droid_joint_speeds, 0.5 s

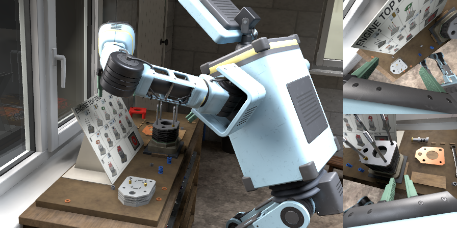R joints 125 62 -118 141 -145 40 55, 423 -141 146, 47 53 -71, 74 -67 0, 26. L joints 147 64 -94 112 -71 104 20, 439 328 341, -1 0 -100, -51 -86 1, 110. Torso joints 363. Base. Camera -434 1259 665, 54 -79 -29, -81 -58 7

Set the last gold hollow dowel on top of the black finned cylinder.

[-0.07, 0.57, -0.02, -0.21, 0.13, -0.20, -0.30, 0.77, 0.00, 0.00, 0.00, 0.00, 0.00, 0.00, 0.00, 0.00, 0.000, 0.000, 0.000, 0.000]
